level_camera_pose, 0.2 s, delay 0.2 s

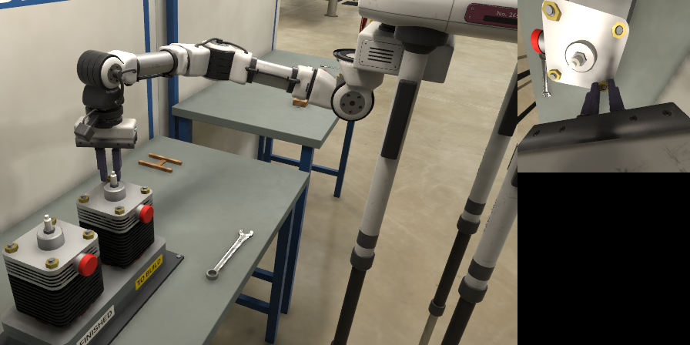R -275 469 805, 0 100 0, -100 0 -9, 16. Base. Camera 695, 4 48 88, 100 -8 0
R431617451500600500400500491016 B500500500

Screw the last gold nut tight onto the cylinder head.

R431617452501600500436501577000
